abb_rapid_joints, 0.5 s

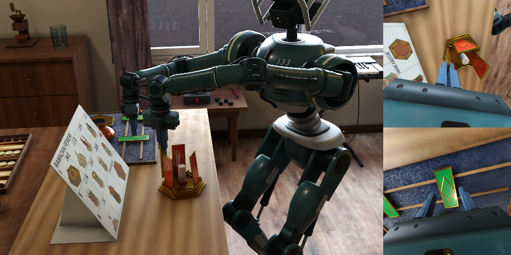R joints 48 61 -44 89 -109 97 50, 467 -413 60, -1 0 -100, 51 86 0, 56. L joints 107 -10 -121 51 -55 78 88, 538 -57 153, -1 1 -100, -60 80 1, 4. Torso joints 345. Base. Camera 1232 1194 880, -49 -76 -42, -83 56 -3
T_ROB_R: MoveAbsJ [47.7,61.0,-44.5,89.1,-109.2,96.8,49.6], vmax, fine, tool0;
T_ROB_R: g_MoveTo 55.7;
T_ROB_L: MoveAbsJ [106.9,-9.5,-120.6,50.6,-55.3,77.6,88.1], vmax, fine, tool0;
T_ROB_L: g_MoveTo 4.1;
Set_torso [344.8];
Set_base [0.0,0.0,0.0];

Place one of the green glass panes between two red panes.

T_ROB_R: MoveAbsJ [47.5,60.8,-44.7,89.0,-109.5,96.3,49.5], vmax, fine, tool0;
T_ROB_L: MoveAbsJ [106.7,-9.6,-120.6,50.4,-55.4,77.6,88.0], vmax, fine, tool0;
T_ROB_L: g_MoveTo 0.1;
